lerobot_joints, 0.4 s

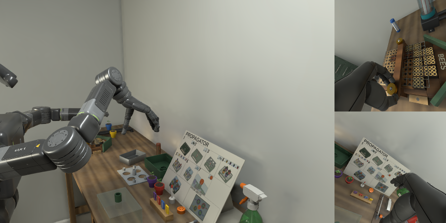R joints 108 34 -70 91 -105 96 -132, 526 -140 382, 0 0 -100, 100 9 0, 96, tips 15 -12 123, 21 106 124, 4 106 125, -13 107 122, -28 104 102. L joints 59 78 -60 83 58 -114 134, 337 627 84, 0 0 -100, 71 -71 0, 26, tips 15 -26 124, 23 -66 126, 6 -66 126, -10 -40 66, -22 -39 59. Torso joints 310. Base. Camera 343 -1151 713, 27 93 -25, 96 -28 -1
{"right_j1.pos": 108.4, "right_j2.pos": 34.3, "right_j3.pos": -69.9, "right_j4.pos": 90.7, "right_j5.pos": -104.6, "right_j6.pos": 95.7, "right_j7.pos": -131.9, "right_grip.pos": 100, "right_thumb_x.pos": 15.0, "right_thumb_y.pos": -12.1, "right_thumb_z.pos": 123.1, "right_index_x.pos": 21.1, "right_index_y.pos": 105.7, "right_index_z.pos": 124.2, "right_middle_x.pos": 4.0, "right_middle_y.pos": 106.3, "right_middle_z.pos": 125.3, "right_ring_x.pos": -12.5, "right_ring_y.pos": 106.7, "right_ring_z.pos": 121.6, "right_little_x.pos": -28.1, "right_little_y.pos": 104.4, "right_little_z.pos": 102.2, "left_j1.pos": 58.8, "left_j2.pos": 77.7, "left_j3.pos": -60.5, "left_j4.pos": 82.9, "left_j5.pos": 57.9, "left_j6.pos": -113.6, "left_j7.pos": 133.8, "left_grip.pos": 27, "left_thumb_x.pos": 15.0, "left_thumb_y.pos": -25.7, "left_thumb_z.pos": 124.3, "left_index_x.pos": 23.4, "left_index_y.pos": -66.5, "left_index_z.pos": 125.7, "left_middle_x.pos": 6.3, "left_middle_y.pos": -66.3, "left_middle_z.pos": 125.6, "left_ring_x.pos": -10.1, "left_ring_y.pos": -40.0, "left_ring_z.pos": 65.8, "left_little_x.pos": -21.7, "left_little_y.pos": -39.3, "left_little_z.pos": 59.5, "t1.pos": 310.4, "forward.pos": 0.0, "left.pos": 0.0, "turn_left.pos": 0.0}

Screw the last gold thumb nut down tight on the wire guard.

{"right_j1.pos": 108.4, "right_j2.pos": 34.4, "right_j3.pos": -69.9, "right_j4.pos": 90.7, "right_j5.pos": -104.5, "right_j6.pos": 95.7, "right_j7.pos": -131.9, "right_grip.pos": 100, "right_thumb_x.pos": 14.9, "right_thumb_y.pos": -12.0, "right_thumb_z.pos": 123.1, "right_index_x.pos": 21.1, "right_index_y.pos": 105.6, "right_index_z.pos": 124.3, "right_middle_x.pos": 3.9, "right_middle_y.pos": 106.3, "right_middle_z.pos": 125.3, "right_ring_x.pos": -12.6, "right_ring_y.pos": 106.7, "right_ring_z.pos": 121.6, "right_little_x.pos": -28.2, "right_little_y.pos": 104.3, "right_little_z.pos": 102.2, "left_j1.pos": 55.8, "left_j2.pos": 87.1, "left_j3.pos": -63.3, "left_j4.pos": 96.8, "left_j5.pos": 53.8, "left_j6.pos": -97.6, "left_j7.pos": 115.6, "left_grip.pos": 22, "left_thumb_x.pos": 14.9, "left_thumb_y.pos": -27.0, "left_thumb_z.pos": 123.8, "left_index_x.pos": 23.5, "left_index_y.pos": -61.1, "left_index_z.pos": 124.4, "left_middle_x.pos": 6.4, "left_middle_y.pos": -61.9, "left_middle_z.pos": 124.6, "left_ring_x.pos": -10.2, "left_ring_y.pos": -40.2, "left_ring_z.pos": 65.1, "left_little_x.pos": -21.2, "left_little_y.pos": -39.1, "left_little_z.pos": 59.5, "t1.pos": 310.5, "forward.pos": 0.0, "left.pos": 0.0, "turn_left.pos": 0.0}
